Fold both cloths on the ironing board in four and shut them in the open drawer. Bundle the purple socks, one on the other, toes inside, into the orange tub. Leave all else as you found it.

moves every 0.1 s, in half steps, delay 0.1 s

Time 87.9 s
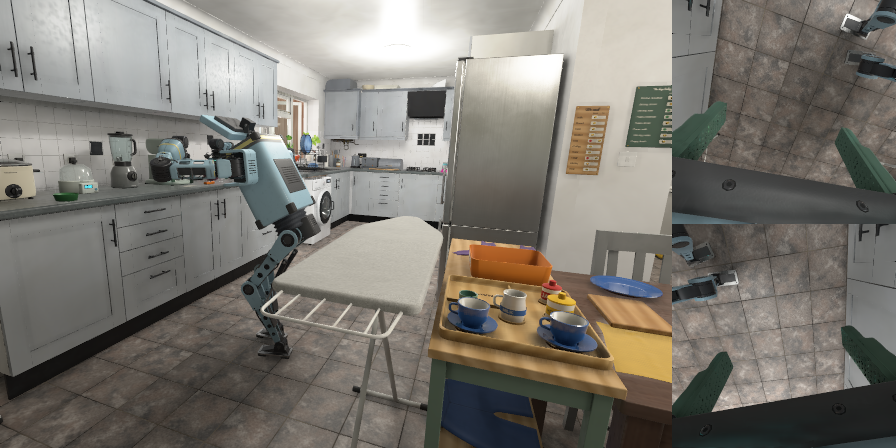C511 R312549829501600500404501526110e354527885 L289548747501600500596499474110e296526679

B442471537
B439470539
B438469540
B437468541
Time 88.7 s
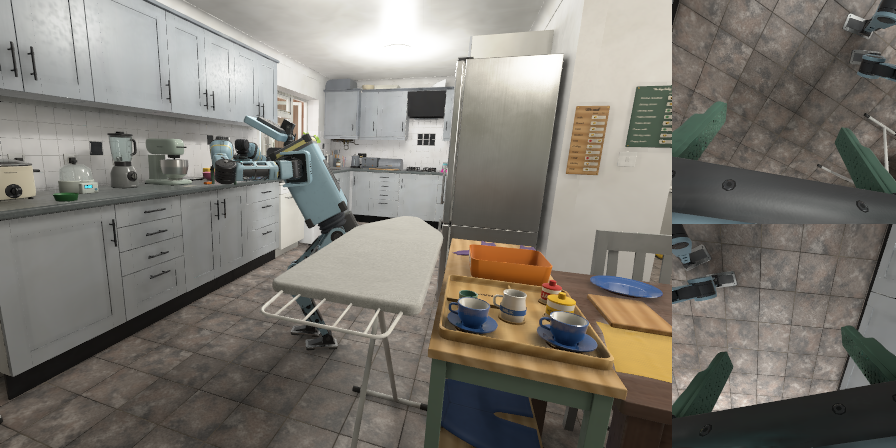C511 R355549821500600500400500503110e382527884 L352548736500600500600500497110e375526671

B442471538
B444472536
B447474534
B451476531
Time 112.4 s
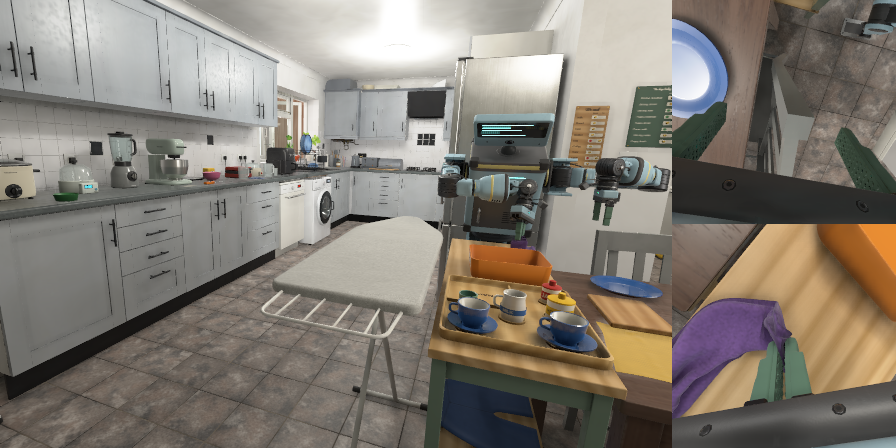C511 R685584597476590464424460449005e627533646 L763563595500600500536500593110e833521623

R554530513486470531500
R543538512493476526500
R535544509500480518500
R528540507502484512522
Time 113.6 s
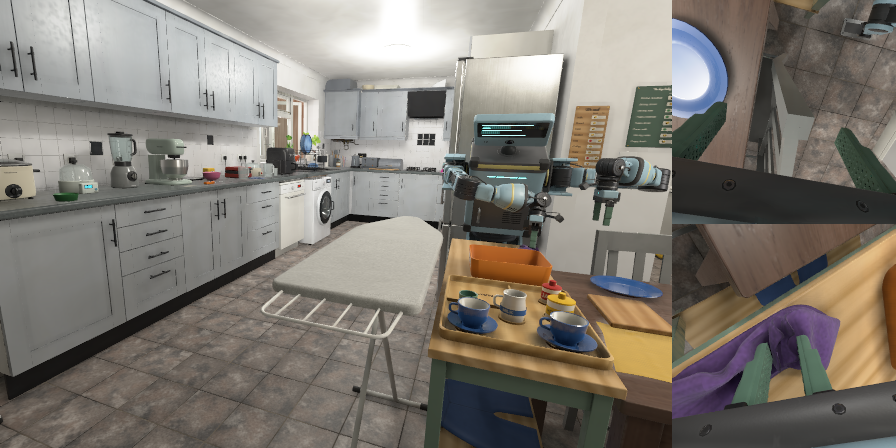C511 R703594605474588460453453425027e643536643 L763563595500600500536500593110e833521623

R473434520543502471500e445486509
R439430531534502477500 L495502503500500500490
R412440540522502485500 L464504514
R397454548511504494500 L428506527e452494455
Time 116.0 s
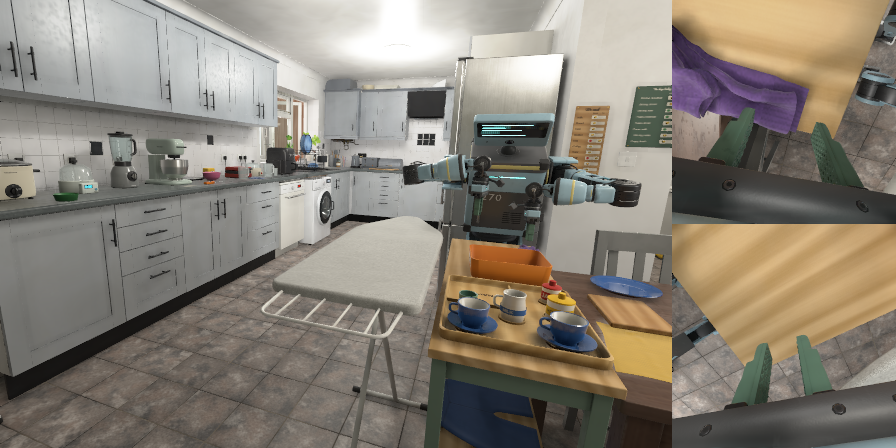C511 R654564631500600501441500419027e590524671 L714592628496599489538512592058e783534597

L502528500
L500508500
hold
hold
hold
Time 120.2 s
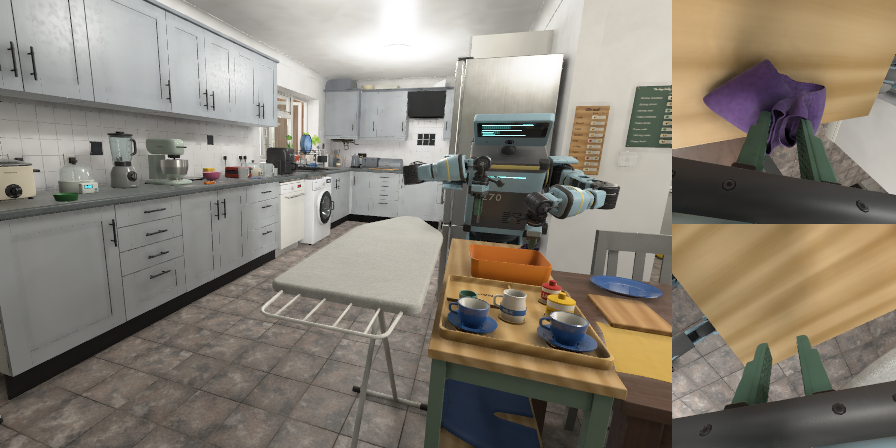C511 R654564631500600501441500419027e590524671 L700592599521590537542457580027e762536598

L484446473452492526540
L495422495455482521540
L504434507470462512540e536456497
L507462513487442505540e524472499
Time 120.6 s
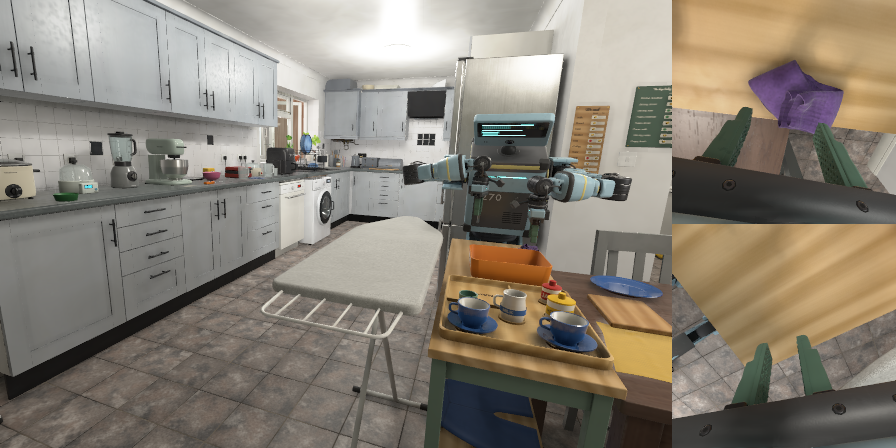C511 R654564631500600501441500419027e590524671 L697580595503600506537494593070e771528596

L507478513496434501533e512486500
L507482515500434500500e510490500
L507482515500434500500
L507480515498434500500
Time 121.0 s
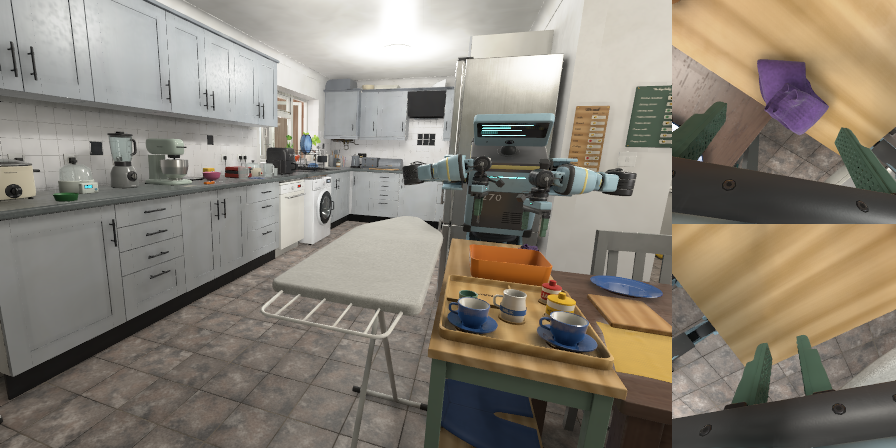C511 R654564631500600501441500419027e590524671 L699575598501600503489497599110e775523596

L507482515498434498500
L507482515498434498500
L507482515498434500500e506484501
L507482515498436500500e506482501
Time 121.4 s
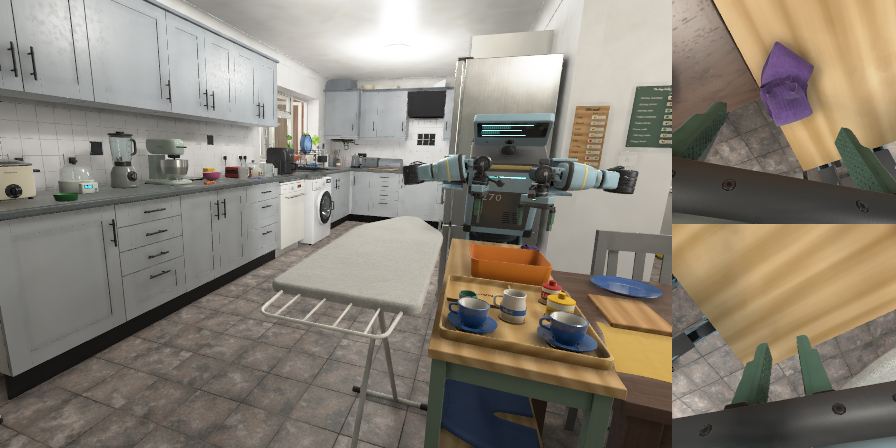C511 R654564631500600501441500419027e590524671 L700571601501600501442500582110e776521596

L506484511498444500500e506486501
L506488509500456500500
L503492504500474500500
L500498502
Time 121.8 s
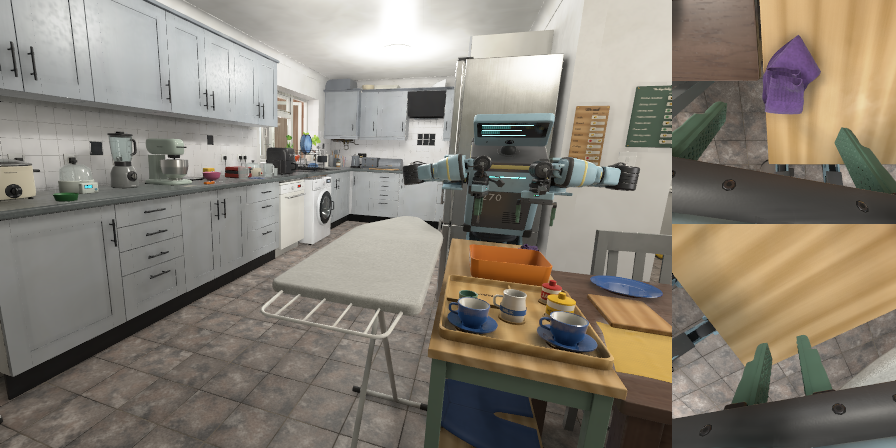C511 R654564631500600501441500419027e590524671 L702568604501600500415501553110e777518596

hold
hold
L497526496486498509500
L494554493471496518500
L494570493468496521500
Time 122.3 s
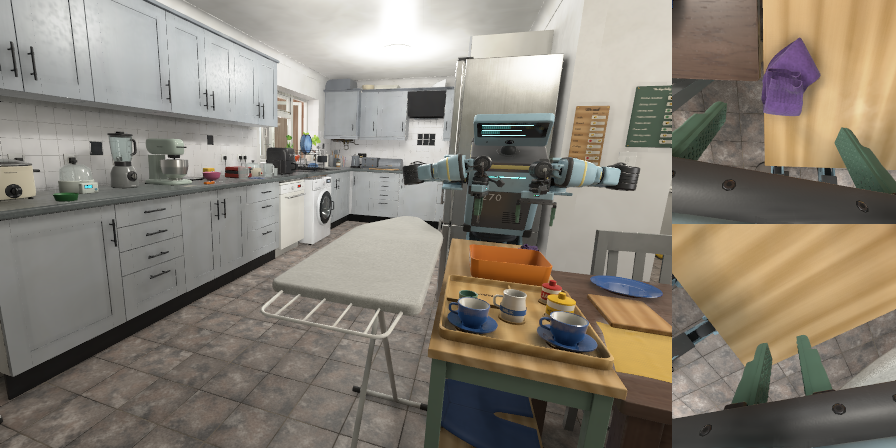C511 R654564631500600501441500419027e590524671 L701570603498600495415501552110e778519596

L495572495470496521500
L495564497478498515500
L496554499489498508500e504528501
L498550498e500524502
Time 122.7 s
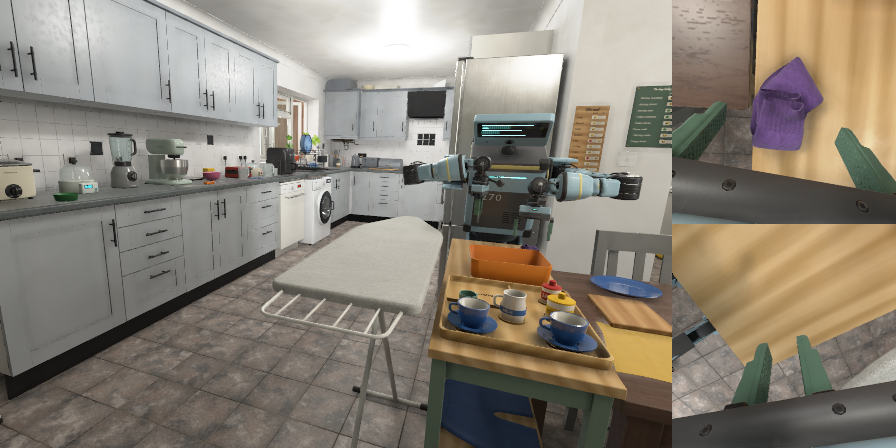C511 R654564631500600501441500419027e590524671 L700585602485595474413500550110e782528597

L500550500498500500500e500526502
L500550500e498526502
L500546500e498524502
L500526500
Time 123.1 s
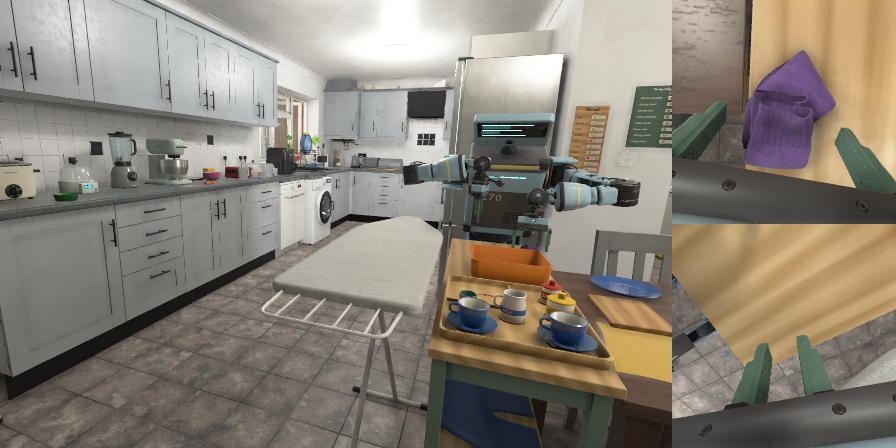C511 R654564631500600501441500419027e590524671 L700596602484595472413500549110e782533597

L500508500
hold
hold
L500500500500500500460
L500500500500500500460
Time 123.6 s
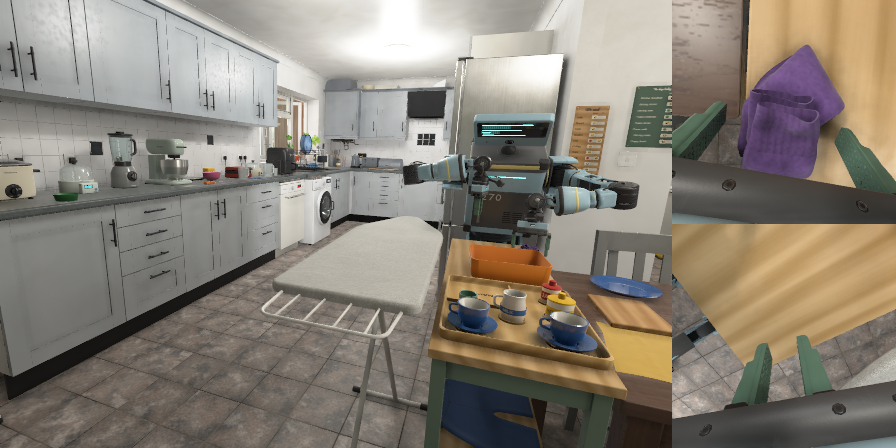C511 R654564631500600501441500419027e590524671 L700599602484595472413500549110e782535597

L500500500500500500460
L500500500500500500460
L500500500500500500460
L500500500500500500490
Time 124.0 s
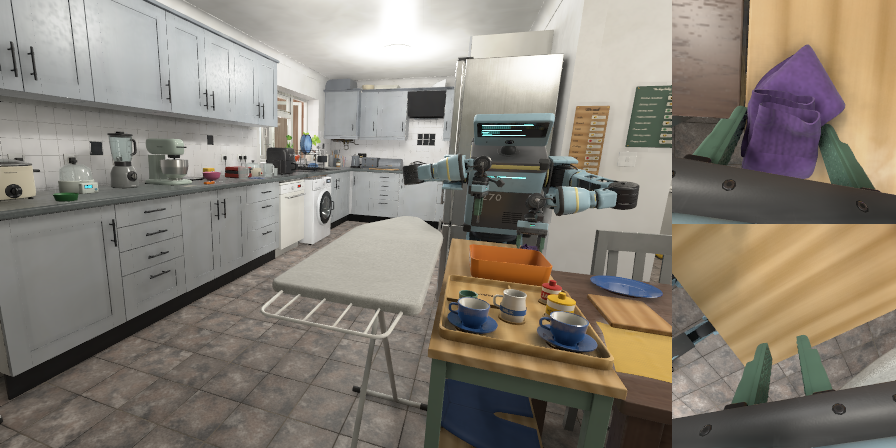C511 R654564631500600501441500419027e590524671 L700599602484595472413500549057e782535597

L500500500500500500490
L500500500500500500490
L500500500500500500490
L500500500500500500490
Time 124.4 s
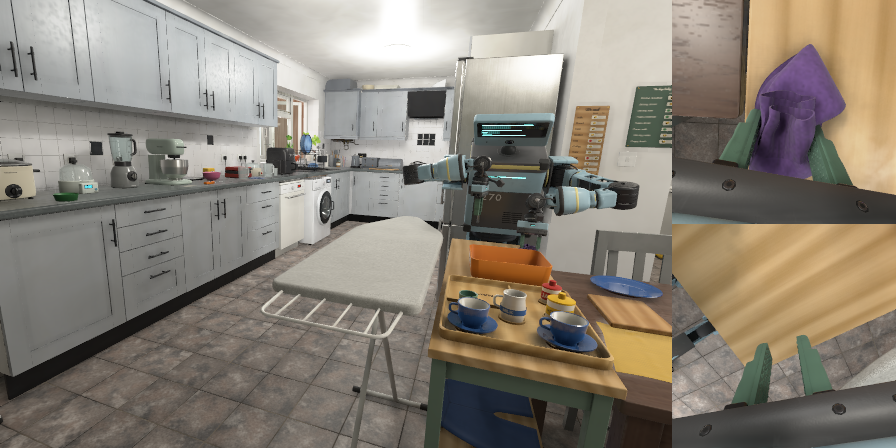C511 R654564631500600501441500419027e590524671 L700599602484595472413500549039e782535597

L500500500500500500490
hold
L500494500
L500468500
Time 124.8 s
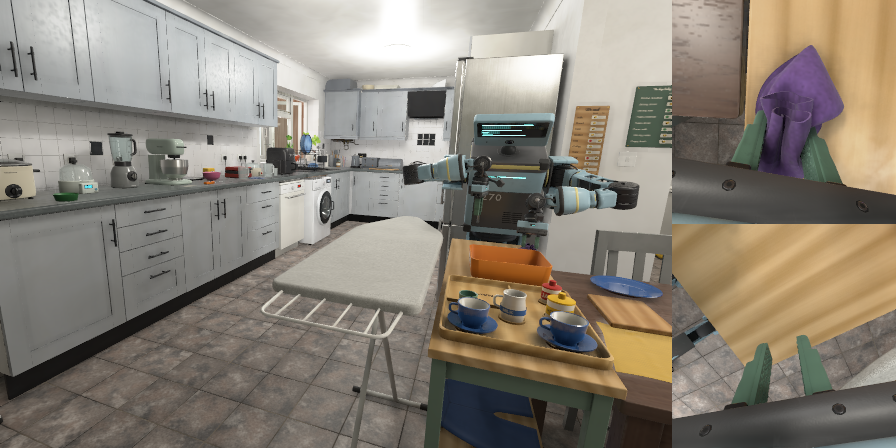C511 R654564631500600501441500419027e590524671 L700599602484595472413500549032e782535597

L500438500
L498422498
L495418495e499452496
L481422477e489452496
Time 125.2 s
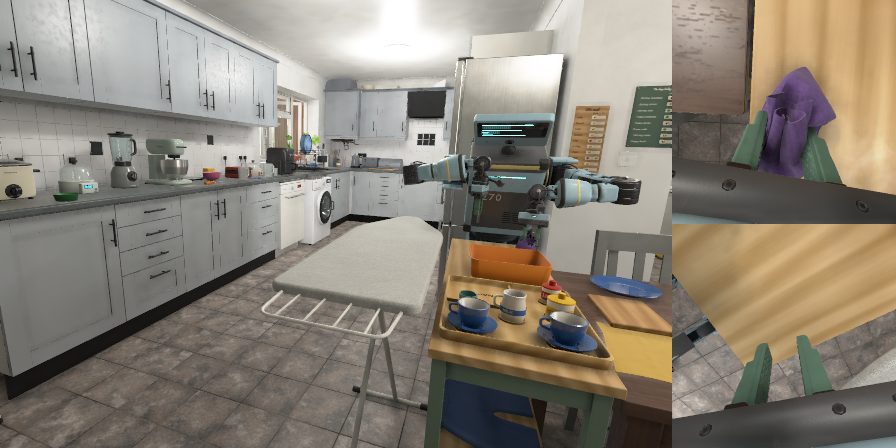C511 R654564631500600501441500419027e590524671 L700588602484595472413500549032e782530597

L463434459e477460497
L442456438498500500500e456476497
L427476423e444486497
L422488416498500502500
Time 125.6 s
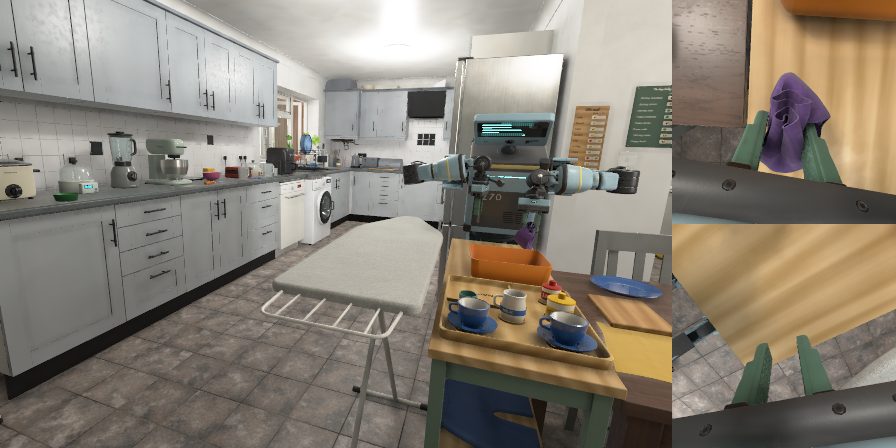C511 R654564631500600500441500419027e590524671 L692574594484594471413500549032e777521596

L421488414496500503500
L422492416
L422492416496500503500
L424494418e416496517
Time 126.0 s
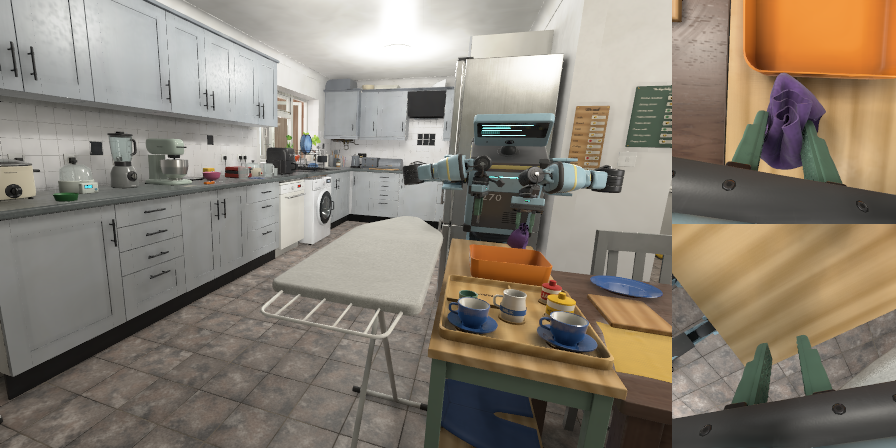C511 R654564631500600501441500419027e590524671 L675571575483594470413500549032e761521597

L427494421496500501500
L435492430496500501500
L445496442496500503500
L468498464
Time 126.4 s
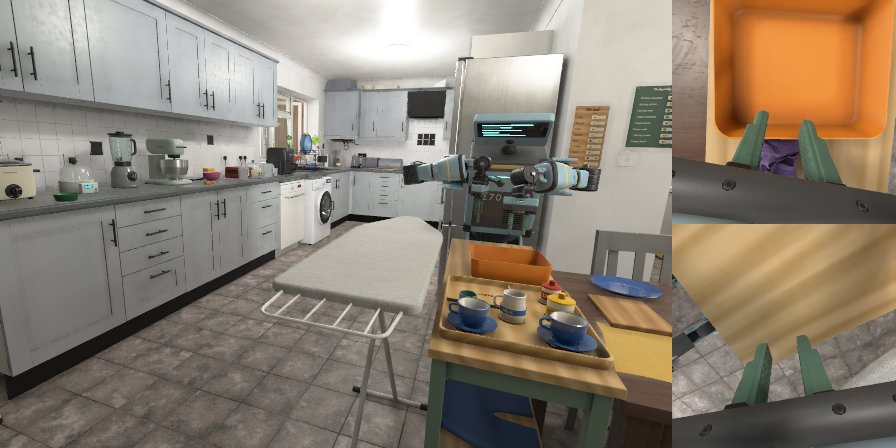C511 R654564631500600501441500419027e590524671 L660569558482594469413500549032e741520602

L489500486
hold
hold
hold
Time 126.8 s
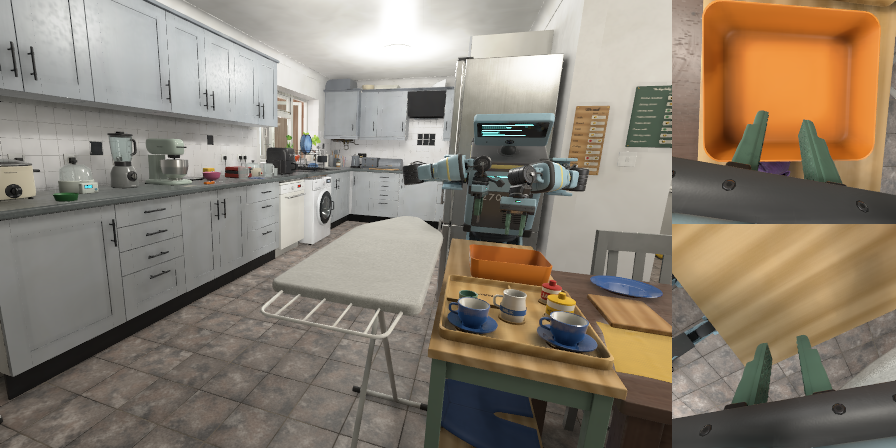C511 R654564631500600501441500419027e590524671 L656569554481593468413499549032e735521605

L519498533511500492540
L539494572522500485540
L552490595529500482540e541486483
L559490606535498481540e536488485
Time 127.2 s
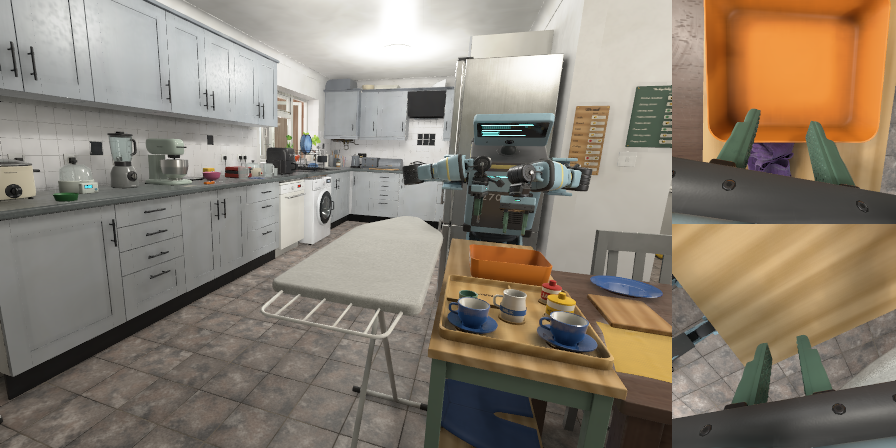C511 R653564631500600501441500419027e590524671 L659568561486596475413500549055e738520603

L553490597533498481540e531494490
L542492577525500485527
L525496544514500491500
L509498516
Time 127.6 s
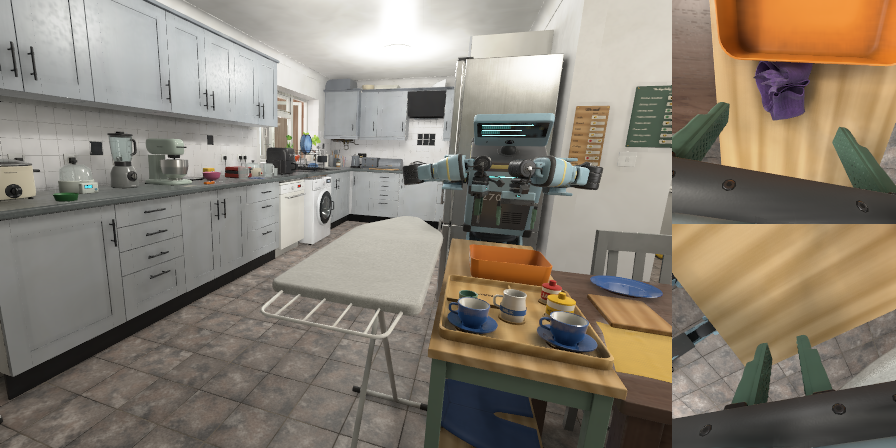C511 R654564631500600501441500419027e590524671 L670566581498600497413500549110e745518600

hold
L500502500502500498500
hold
L500500500
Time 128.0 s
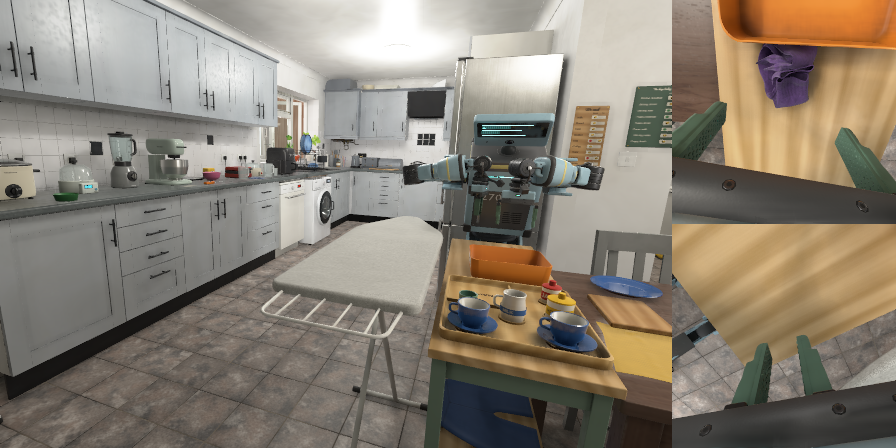C511 R654564631500600501441500419027e590524671 L671566583500600499413501549110e746519600

R500500500500500500540 L500500500500502500460
R493498497500498500540 L498506498498518500460
R486496493500496500540 L495512497496536499460
R482496489500494500540 L493518495493550497464
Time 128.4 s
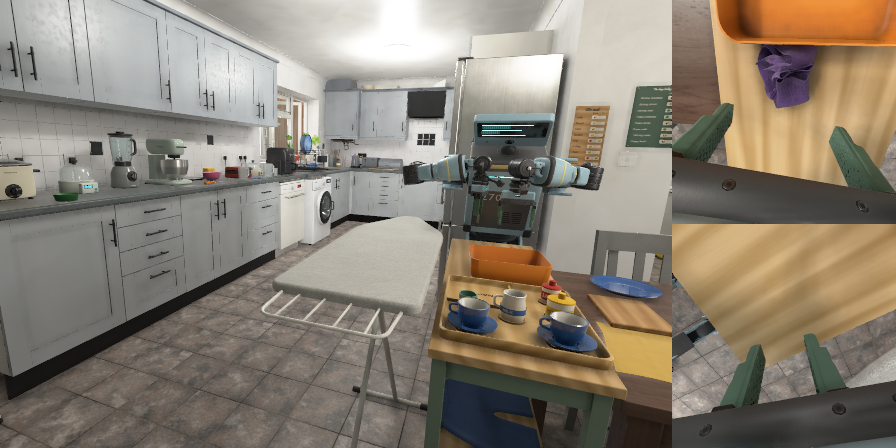C511 R653564631500600501441500419048e590524671 L671566583500600499416501554090e745519600

R480496490500492500540 L493520495491558496500
R475494489500492500533 L493522493489560496500
R472494485500492500500 L491520494491560496500e500500502
R470494484498490500500 L491520494491562496500e498498500
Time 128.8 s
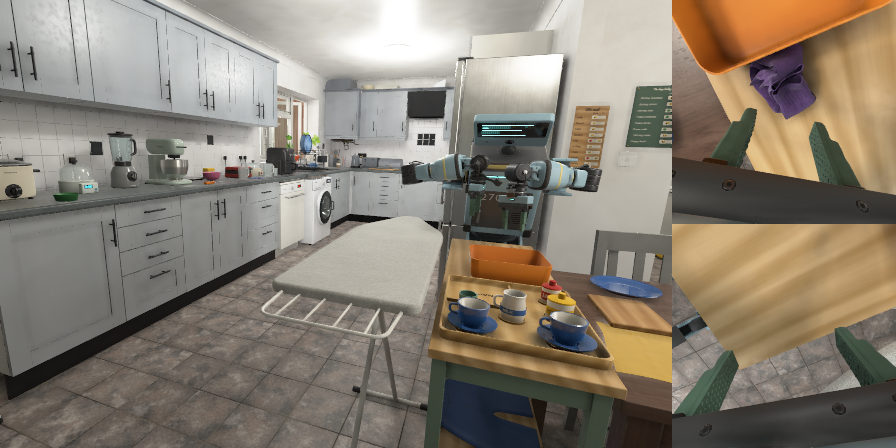C511 R649563629500600501446500416105e588524673 L670571582501600492445507583054e744521601

R470492484498490500500 L491518494491562498500
R468492484500490500500 L493520493491560498500
R470492484500490500500 L493520493491560496500
R470494484500490500500 L491522496491560496500
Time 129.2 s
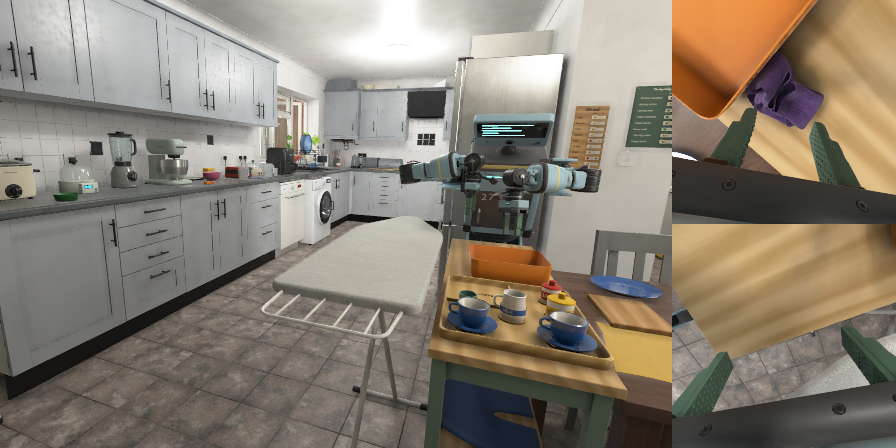C511 R642561625500600500452500412110e587523675 L668575580498599486488514598054e745522601

R470492484500490500500 L489522496493558497500
R471492486500490500500 L493532495493544497500e504510499
R473494487500492500500e494484509 L495542495496528499500e500514500
R477496488500494500500e494478509 L497548496498514498500
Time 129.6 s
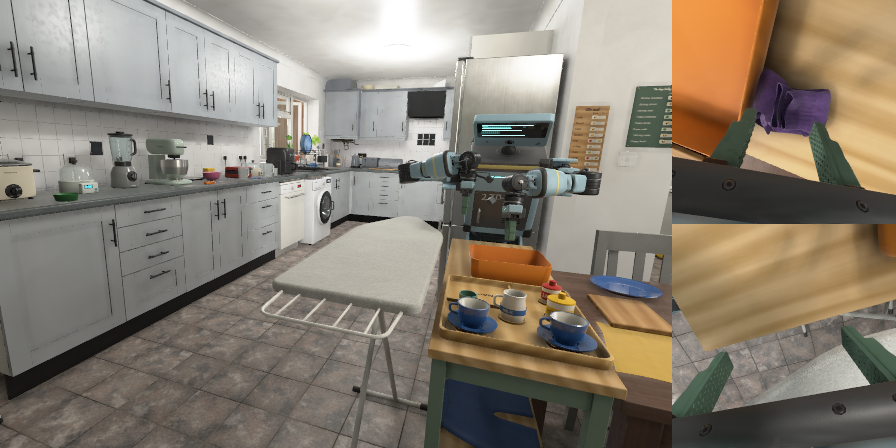C511 R635559622500600500459500409110e585523677 L666581579494598482528519594054e745524600

R482496489498494500500e494482509 L498550498500506500500
R484496491498494500500 L498548498
R489496494500496500500 L499542496
R493498497 L500528498
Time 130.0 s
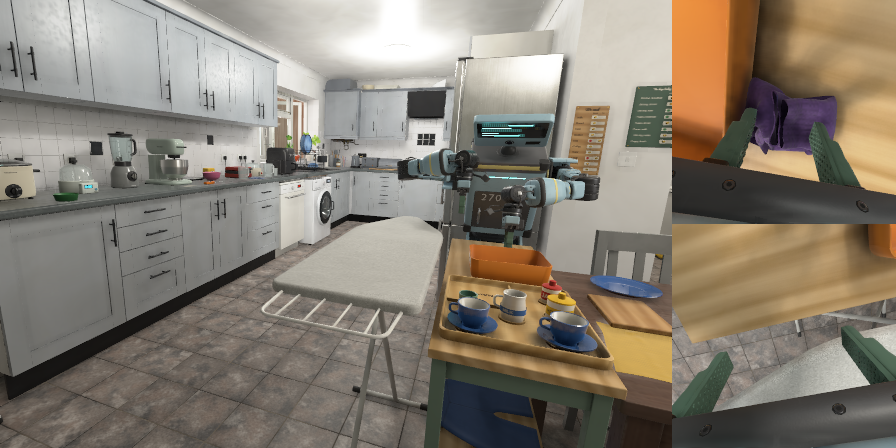C511 R631558619500600500464500407110e584519679 L665591579493598482535520592054e745529601

hold
hold
hold
L501500504500500500490
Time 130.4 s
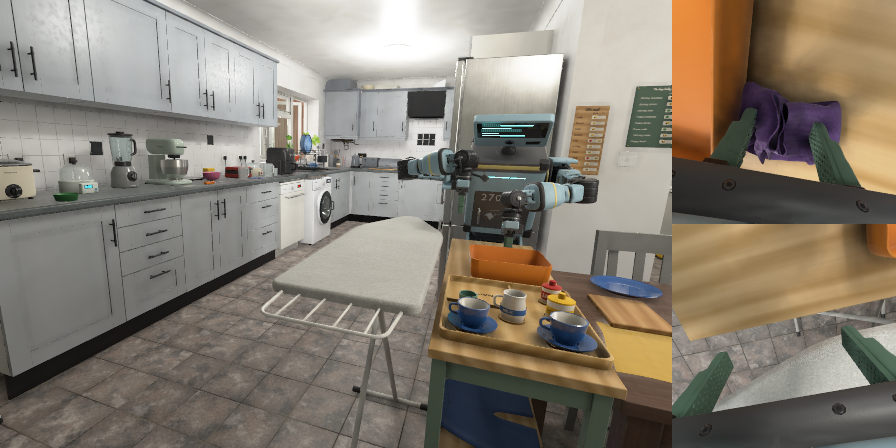C511 R630558619500600500464500407110e584519679 L665595579493598482535520592054e744531601

L500502510500500500490
L500502512500500500490
L500504512500500500490
L502504510500500500490
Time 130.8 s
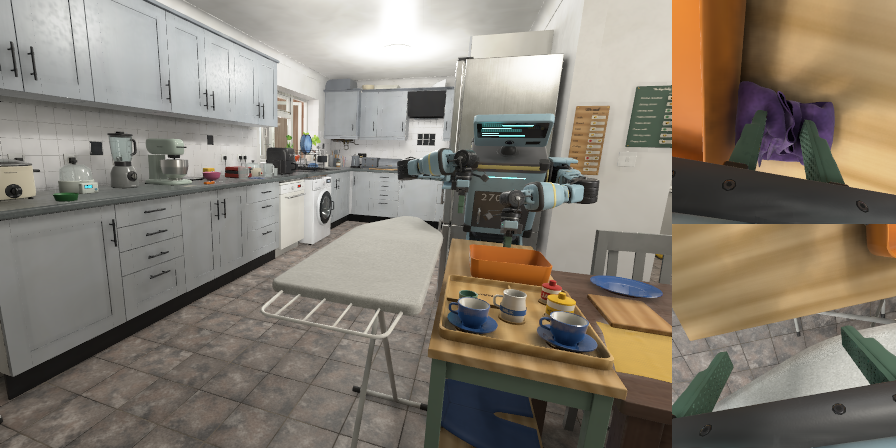C511 R630558619500600500464500407110e584519679 L665595581492598482535520592034e745532601

L502502512500500500490
L504502511500500500490
L504502509500500500490
L504504509500500500492
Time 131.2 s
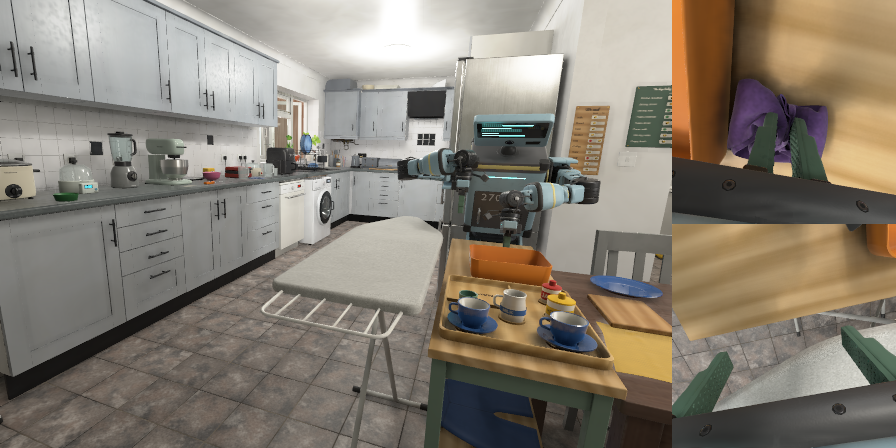C511 R630558619500600500464500407110e584519679 L666596583492598481535520592015e746532600

L504502509500500500493
hold
L500500502
hold
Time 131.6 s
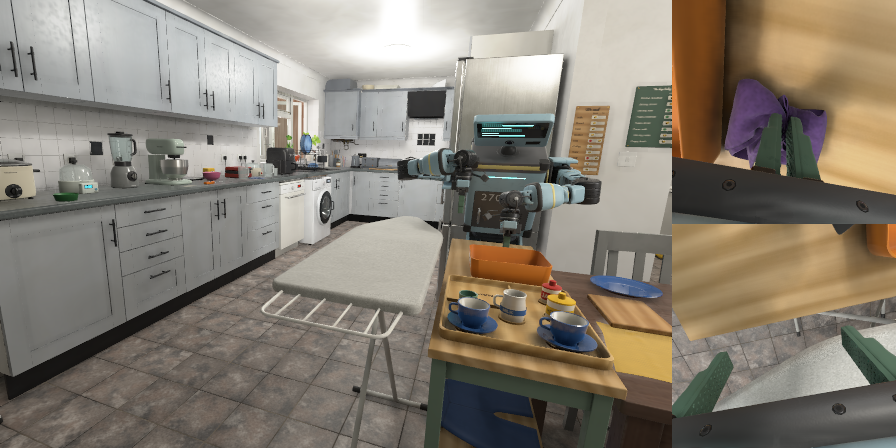C511 R630558619500600500464500407110e584519679 L667596585492598481535520592007e747532600

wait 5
L506478511504500497500
L515456523505500497500e509470494
L523454534505498497500
L528468545505498497500
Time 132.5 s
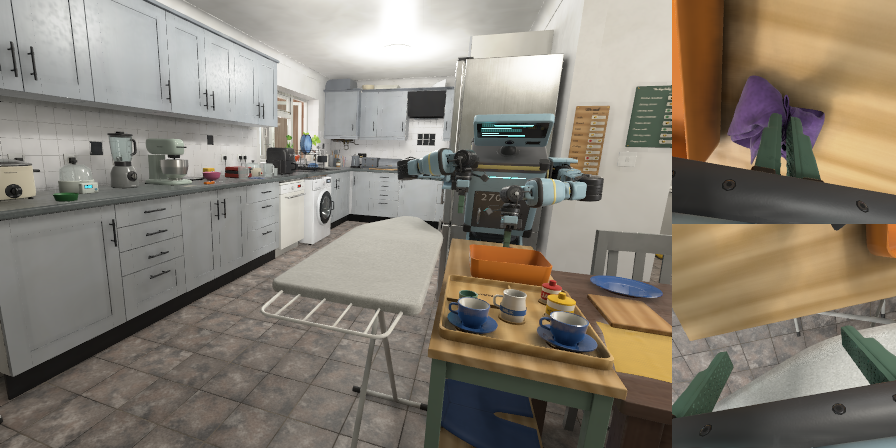C511 R630558619500600500464500407110e584519679 L669590588494598484535517592007e748529600

L532484555
L534494558
L535502562
L533506563e524500495
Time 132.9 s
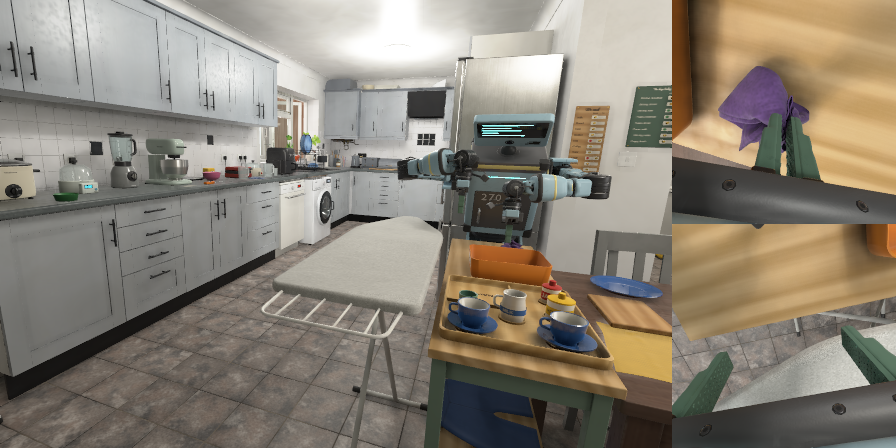C511 R630558619500600500464500407110e584519679 L676587600495599485535515593007e754527598

L532508559e520498496
L529506551
L519504531
hold
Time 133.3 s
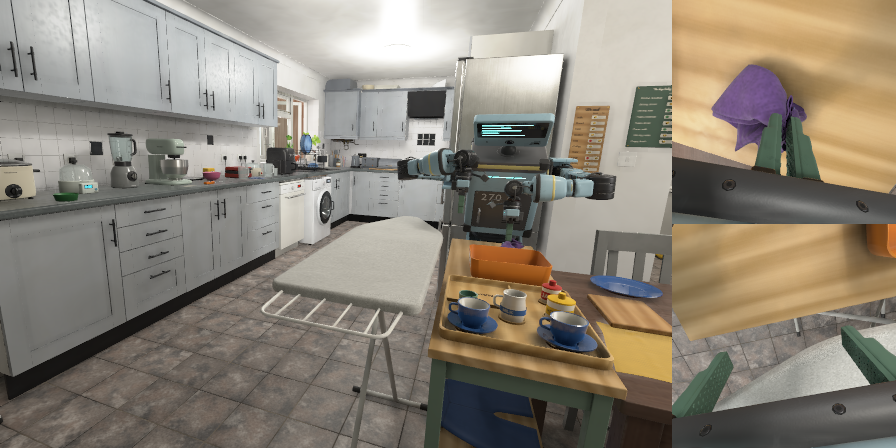C511 R630558619500600500464500407110e584519679 L682588612495599486535515593007e758527597

hold
hold
hold
L502510508498502502500
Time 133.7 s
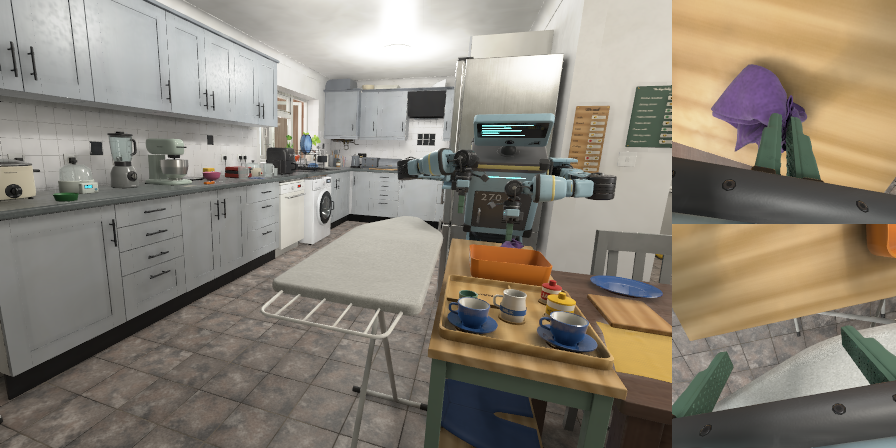C511 R630558619500600500464500407110e584519679 L682588612495599486535515593007e758527597

L506518517496502503500
L508520521495500503500
L508520517495500503515
L504514511
